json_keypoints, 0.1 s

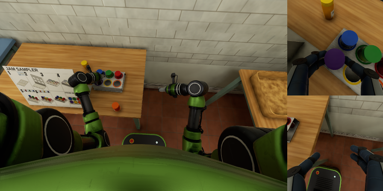R 449 -125 167, 53 15 -84, 26 -97 -1, 76, tips 0 -47 145, 12 46 147, -12 46 147. L 532 372 85, 41 27 -87, 50 -87 -3, 38, tips 0 27 144, 12 -28 146, -12 -29 146. Base. Camera 92 4 821, 41 2 -91, 6 -100 0
{"right": {"points": [385.4, -142.6, 267.3, 436.3, -78.8, 167.1, 460.9, -171.6, 166.5], "thumb": [0.0, -47.1, 145.4], "index": [11.5, 45.9, 146.7], "middle": [-11.5, 45.9, 146.7]}, "left": {"points": [482.6, 339.2, 189.9, 546.7, 346.4, 84.5, 517.5, 397.1, 86.5], "thumb": [0.0, 27.0, 144.2], "index": [11.5, -28.1, 146.3], "middle": [-11.5, -29.0, 146.2]}, "base": [0.0, 0.0, 0.000]}

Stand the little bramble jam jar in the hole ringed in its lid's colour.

{"right": {"points": [385.4, -142.5, 267.3, 436.3, -78.3, 167.2, 461.0, -171.7, 166.5], "thumb": [0.0, -47.4, 145.4], "index": [11.5, 45.7, 146.8], "middle": [-11.5, 45.7, 146.8]}, "left": {"points": [482.5, 338.3, 182.9, 543.0, 351.9, 77.9, 521.1, 390.0, 79.4], "thumb": [0.0, 7.9, 138.1], "index": [11.5, -11.6, 142.2], "middle": [-11.5, -11.4, 141.6]}}
